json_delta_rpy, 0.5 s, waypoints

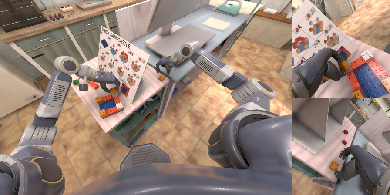R 576 -205 913, 0 0 -100, 77 63 0, 48, tips 15 15 124, 24 78 125, 6 78 125, -10 40 66, -21 39 60. L 476 123 927, 0 -1 -100, -28 96 -1, 25, tips 14 -27 124, 24 -67 125, 8 -68 125, -10 -43 56, -22 -42 51. Base. Camera 103 -12 1388, 53 -9 -84, -17 -99 0

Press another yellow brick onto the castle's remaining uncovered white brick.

{"right": {"position": {"x": 0.6, "y": 0.8, "z": -40.3}, "rotation": {"roll": 0.0, "pitch": 0.1, "yaw": -1.0}, "grip": 0.33, "thumb": {"thumb_x": 0.1, "thumb_y": 11.5, "thumb_z": 0.1}, "index": {"index_x": 0.0, "index_y": -12.1, "index_z": 0.0}, "middle": {"middle_x": 0.0, "middle_y": -12.1, "middle_z": 0.0}, "ring": {"ring_x": 0.0, "ring_y": -1.0, "ring_z": 0.0}, "little": {"little_x": 0.0, "little_y": -1.0, "little_z": 0.0}}, "left": {"position": {"x": 1.0, "y": 0.4, "z": -9.7}, "rotation": {"roll": 0.4, "pitch": 0.0, "yaw": 0.8}, "grip": 0.11, "thumb": {"thumb_x": 7.0, "thumb_y": -39.0, "thumb_z": -18.0}, "index": {"index_x": -3.0, "index_y": 20.3, "index_z": -7.2}, "middle": {"middle_x": -2.3, "middle_y": 19.8, "middle_z": -8.5}, "ring": {"ring_x": -0.3, "ring_y": 0.6, "ring_z": 0.0}, "little": {"little_x": 0.6, "little_y": 0.4, "little_z": 0.4}}, "base": {"forward": 0.0, "left": 0.1, "turn_left": 0.0}}
